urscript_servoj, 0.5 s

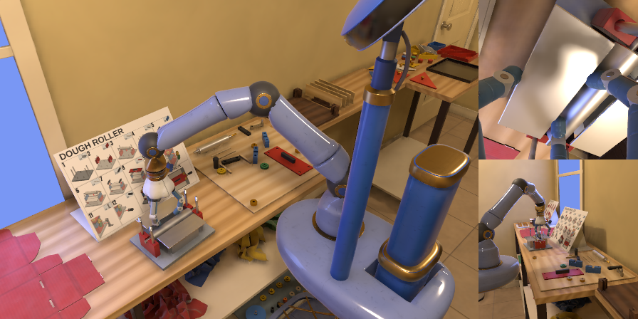R joints -28 43 31 79 -22 64 -124, 429 402 79, 0 1 -100, -99 -11 0, 70, tips 0 -49 147, 34 20 146, -34 20 146. Torso joints 516. Base. Camera -396 796 909, 62 -53 -58, -66 -75 -1
servoj([-0.4937, 0.7524, 0.5358, 1.3764, -0.3889, 1.1138, -2.1712])
rq_move(130)
set_thumb([0.000, -0.049, 0.147])
set_index([0.034, 0.020, 0.146])
set_middle([-0.034, 0.020, 0.146])
set_torso([0.516])
set_base([0.000, 0.000, 0.0000])

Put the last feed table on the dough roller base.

servoj([-0.4942, 0.7510, 0.5354, 1.3787, -0.3897, 1.1115, -2.1697])
rq_move(116)
set_thumb([0.000, -0.053, 0.147])
set_index([0.038, 0.022, 0.146])
set_middle([-0.038, 0.022, 0.146])
set_base([0.000, 0.000, 0.0001])
